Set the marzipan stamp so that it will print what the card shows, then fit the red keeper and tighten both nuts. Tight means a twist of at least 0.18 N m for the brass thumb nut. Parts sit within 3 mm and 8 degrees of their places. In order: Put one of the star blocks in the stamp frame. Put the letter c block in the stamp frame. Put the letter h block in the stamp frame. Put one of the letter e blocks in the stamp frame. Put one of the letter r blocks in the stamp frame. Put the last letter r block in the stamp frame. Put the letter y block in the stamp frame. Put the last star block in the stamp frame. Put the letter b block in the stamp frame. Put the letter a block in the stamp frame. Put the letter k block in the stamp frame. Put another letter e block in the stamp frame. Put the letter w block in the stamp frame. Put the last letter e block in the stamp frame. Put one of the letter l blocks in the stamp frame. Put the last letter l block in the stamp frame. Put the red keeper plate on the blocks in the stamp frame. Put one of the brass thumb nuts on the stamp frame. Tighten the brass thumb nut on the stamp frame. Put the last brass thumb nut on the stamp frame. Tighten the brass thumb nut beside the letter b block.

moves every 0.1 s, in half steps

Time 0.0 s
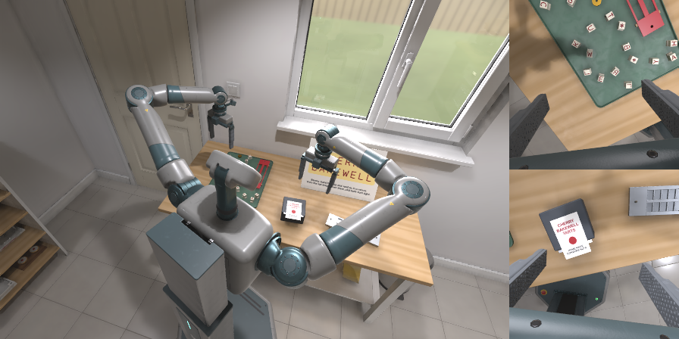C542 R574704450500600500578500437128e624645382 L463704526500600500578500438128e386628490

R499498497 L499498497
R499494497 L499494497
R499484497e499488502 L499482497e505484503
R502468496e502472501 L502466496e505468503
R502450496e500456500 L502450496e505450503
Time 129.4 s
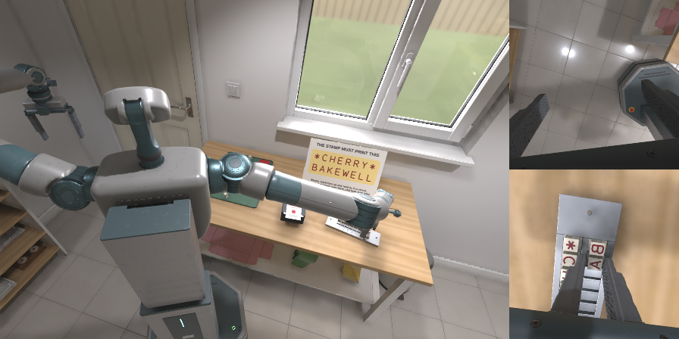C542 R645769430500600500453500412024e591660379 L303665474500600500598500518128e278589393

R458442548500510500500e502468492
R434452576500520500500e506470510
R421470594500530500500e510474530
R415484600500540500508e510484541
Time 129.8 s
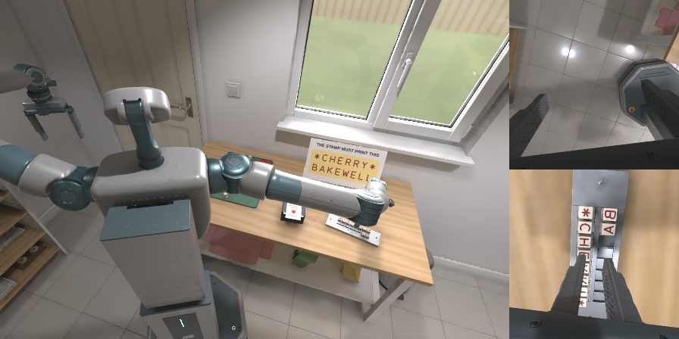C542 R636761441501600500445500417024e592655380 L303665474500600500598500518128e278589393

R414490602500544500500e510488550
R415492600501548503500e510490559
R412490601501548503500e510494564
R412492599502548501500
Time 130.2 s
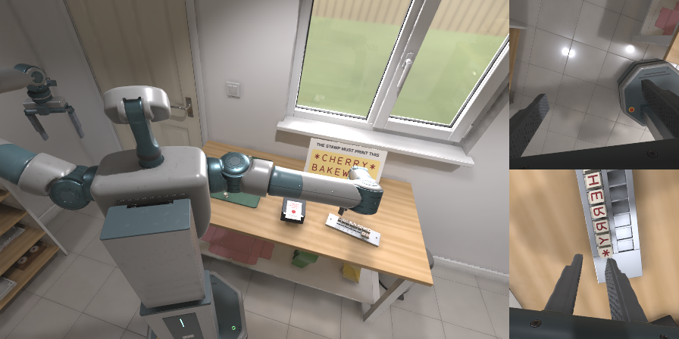C542 R622760459500600500424500435032e594653389 L303665474500600500598500517128e278588393

R408492597500546500500
R405490593500546500500
R402490591502548501500
R397492587502548501500
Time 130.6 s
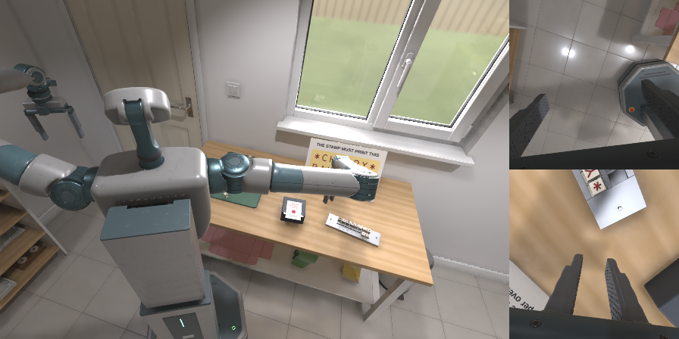C542 R606759476501600499409500458032e595651402 L303665474500600500598500518128e278589393

R396492581502548501500
R391492577502546501500
R389492573500546500500
R385494567499548502500
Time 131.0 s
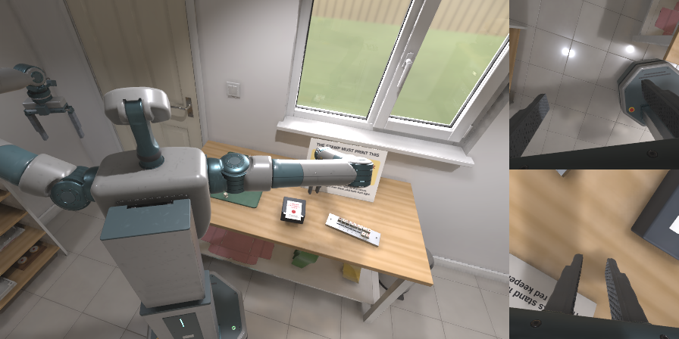C542 R588758490501600500401501485032e594649416 L303665474500600500598500518128e278589392

R382494563499548502500
R380494560502548501500
R378492559502546501500
R379492557502546501500
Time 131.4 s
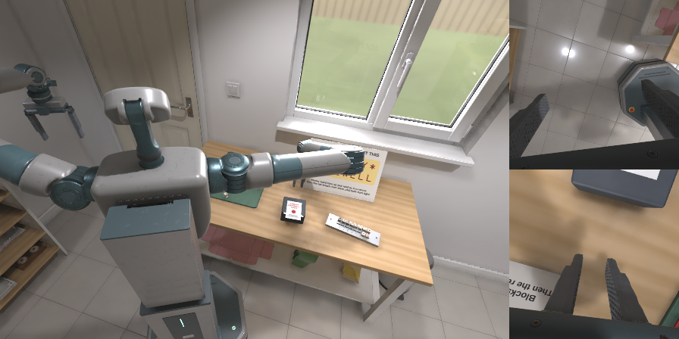C542 R567757501501600500401501513032e591648431 L303665474500600500598500518128e278589392

R379494557500548500500e467490604
R381494558500548500500e460492605
R380494560500548500500e453492611
R379494557502546501500e448496606
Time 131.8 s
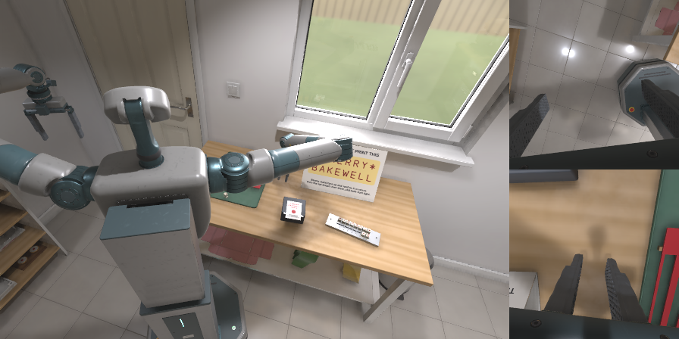C542 R547756511501600499408501540032e585647448 L303665474500600500598500517128e278589392

R377494556502546501500e441498607
R378494554502548501500e436500604
R379496553499548502500e429504603
R377498552499548502500e429504596
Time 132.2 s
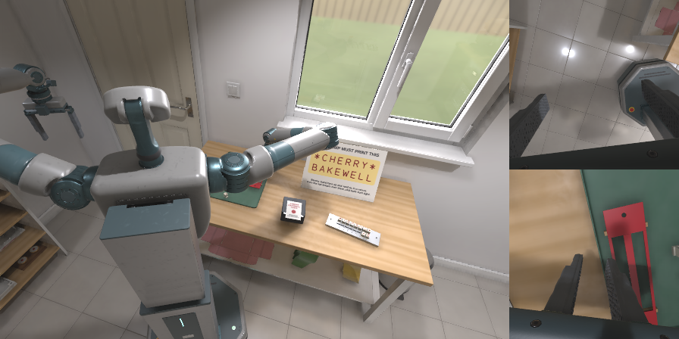C542 R529756520501600500421501561032e575647466 L303665474500600500598500517128e278589392

R378500550501546503500e420506596
R376500549502546501500
R376500549502546501500
R374502546500548500500
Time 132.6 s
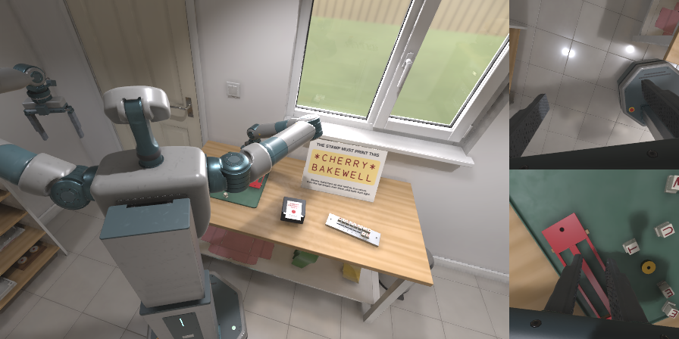C542 R505756530500600499444500583032e561648481 L303665474500600500598500517128e278589392

R374504544500548500500
R374504544502546501500e397516575
R374506544502544501500e396514568
R377510543502536501500e391516564
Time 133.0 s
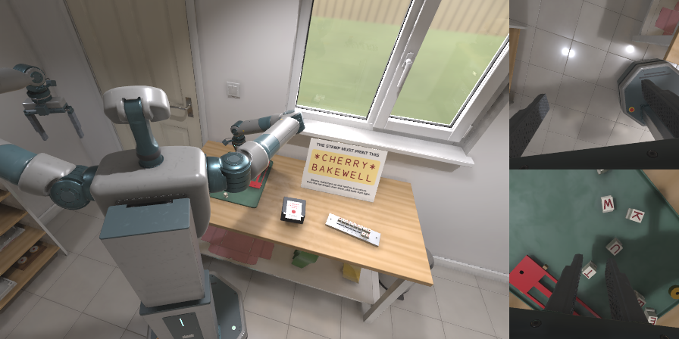C542 R483757538500600499469500595032e544650494 L303665474500600500598500518128e278589392

R383520539500526500500
R409530530500514500500
R441536519
R473532509502502501500
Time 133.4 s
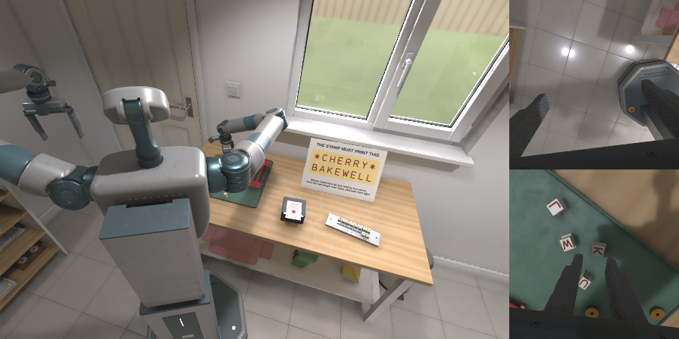C542 R466762544500600499480501598032e528655502 L303665474500600500598500517128e278589392

R492518503
hold
hold
hold
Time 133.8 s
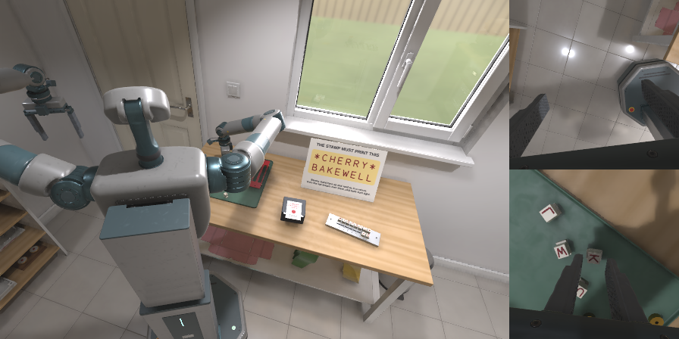C542 R465765545500600500480500598032e527656503 L303665474500600500598500517128e278589392

hold
hold
hold
R504498497
R505498498
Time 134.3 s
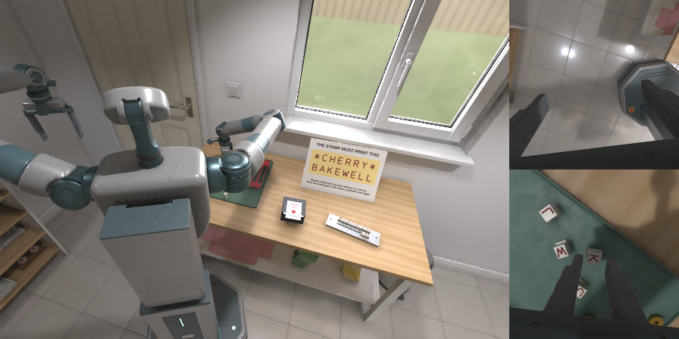C542 R465765545500600500480500598032e527656502 L303665474500600500598500518128e278589392

hold
hold
hold
R501514498
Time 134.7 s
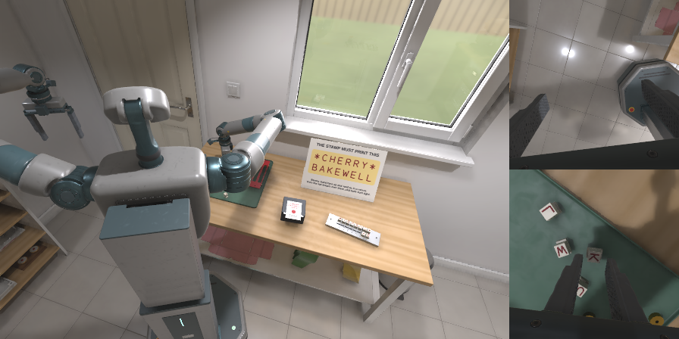C542 R465765545500600500480500598032e527656502 L303665474500600500598500518128e278589392

R501530498
R502540496
R501536498
R502524496
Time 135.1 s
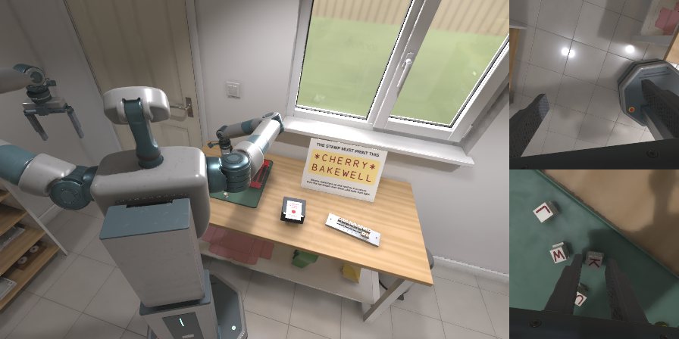C542 R465771545500600499480501598032e526660502 L303665474500600500598500518128e278589392

R501514498
hold
hold
hold
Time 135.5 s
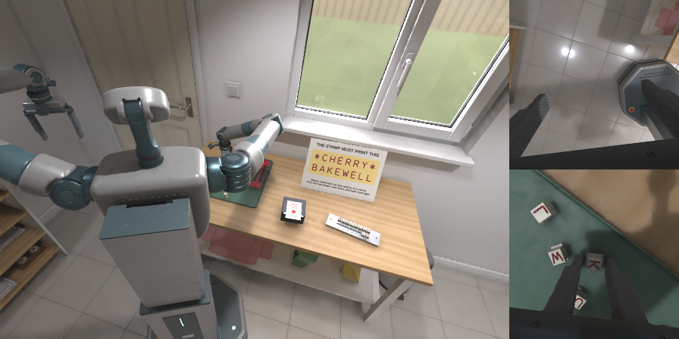C542 R465772545500600500480500598032e525661502 L303665474500600500598500517128e278589392

R501498498500500500468
hold
hold
hold
R501484498
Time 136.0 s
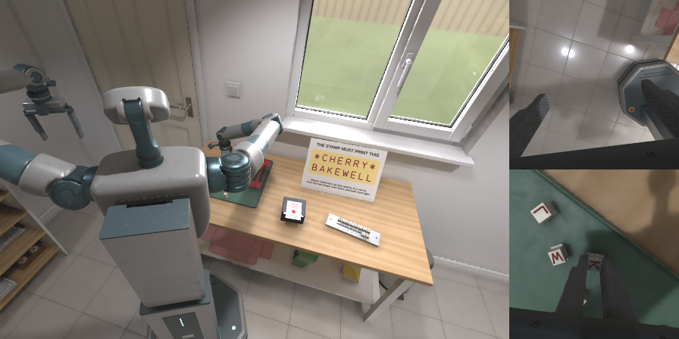C542 R465772545500600500480500598018e525661502 L303665474500600500598500518128e278589392

R501462498
R517438489502498501500
R543424473500494500500
R574432452500484500500e582450468
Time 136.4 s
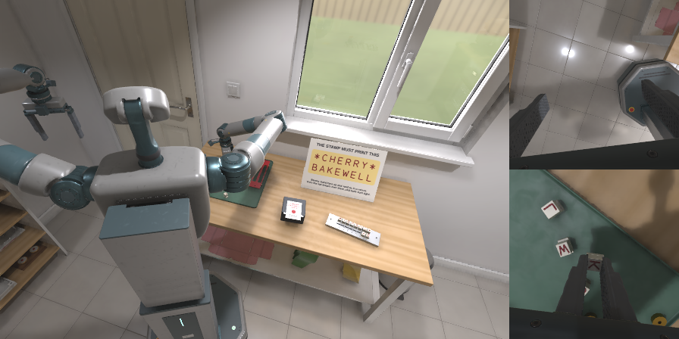C542 R467764543500600500479500598018e530656501 L303665474500600500598500517128e278589392

R596450439500472500500e594456456
R610472430498462499500
R614484426497458501500
R613486428497454501500
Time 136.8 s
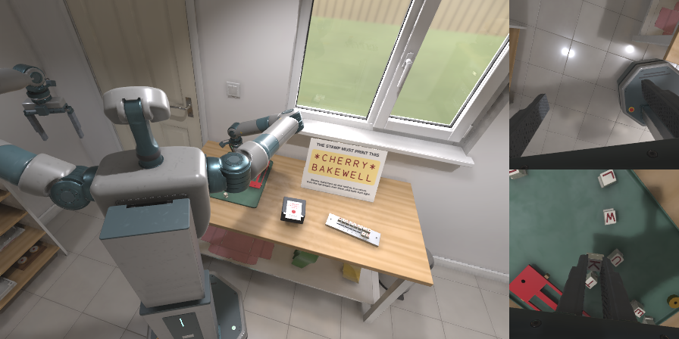C542 R484757532500600501461499592018e548649492 L303665473500600500598500518128e278589392

R614488430498454499500
R615488433498452499500
R616488436500452500500e586484416 Le501498507
R618490437500452500500
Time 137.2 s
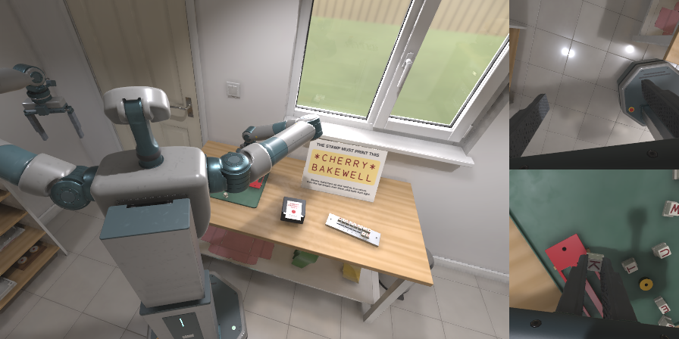C542 R504755521500600500437500577018e565647477 L303665474500600500598500518128e278589392

R617490438500454500500
R619492439498454499500
R619492444498454499500
R619494446500452500500
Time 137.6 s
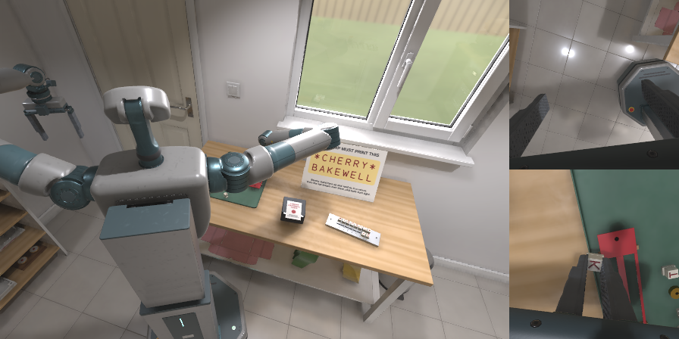C542 R524754511499600500418500557018e579646460 L303665474500600500598500518128e278589392

R621494447501452498500
R623494448501452498500
R623494448501452498500
R623496448500452500500
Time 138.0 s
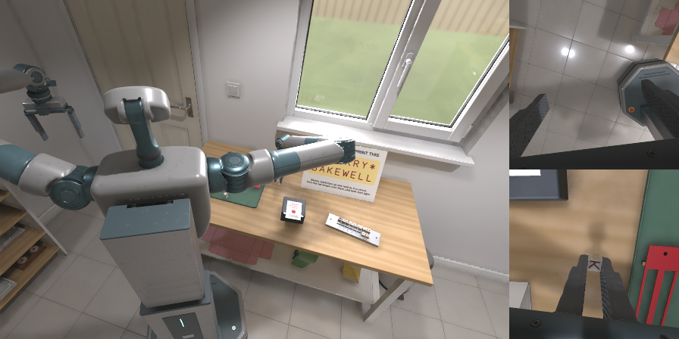C542 R543753503500600500406500535018e589647440 L303665474500600500598500518128e278589392

R622496450500452500500
R620494449498452499500
R622494450499452497500
R621494447501452498500
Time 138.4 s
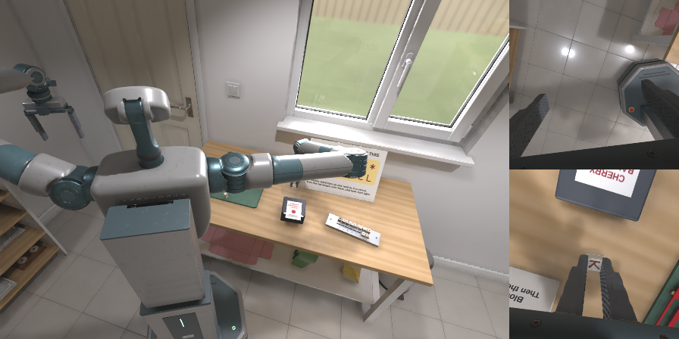C542 R566753494499600499400499503018e593648423 L303665474500600500598500518128e278589392

R621494447501452498500
R619496444501452498500
R617496438501452498500e504506426
R613500432500452500500e502508429
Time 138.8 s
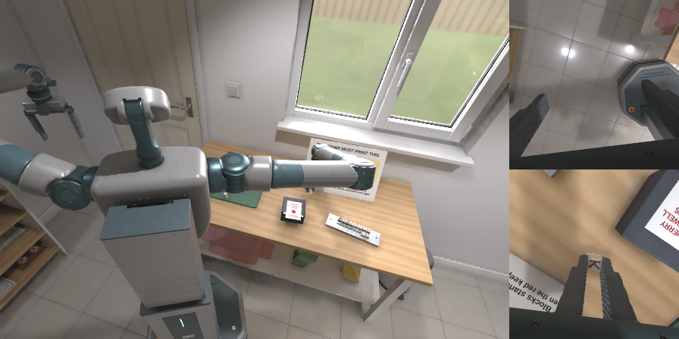C542 R587752485500600500403500475018e595648408 L303665474500600500598500518128e278589392

R611500428500454500500e500508426
R604502423500454500500e498504429
R603502418501452498500e496502433
R597504410499452497500e494502432
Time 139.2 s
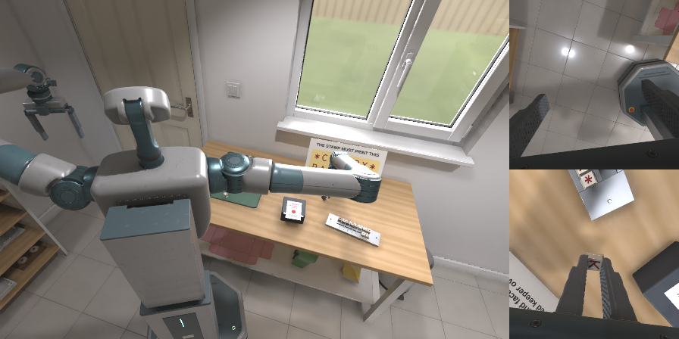C542 R605753472499600500414499449018e595650396 L303665474500600500598500518128e278589393

R595504407499452497500e492502436
R590506402499452497500e492502437
R587506401500452500500e489502438
R584508397500452500500e490504445
